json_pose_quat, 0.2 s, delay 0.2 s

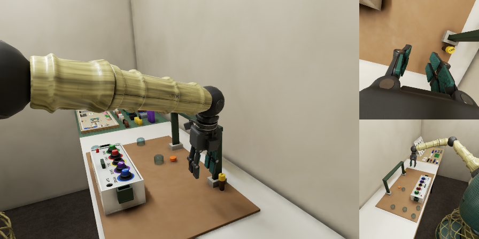R 818 -489 155, 1 19 -98, 100 -6 0, 47. Base. Camera 436 -1068 538, 45 84 -30, 87 -48 -5
{"arm": {"position": [0.818, -0.489, 0.155], "rotation": [0.065, -0.726, -0.681, -0.067], "gripper": 0.047}, "base": [0.000, 0.000, 0.000]}

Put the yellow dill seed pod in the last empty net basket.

{"arm": {"position": [0.906, -0.464, 0.142], "rotation": [0.077, -0.723, -0.680, -0.091]}}
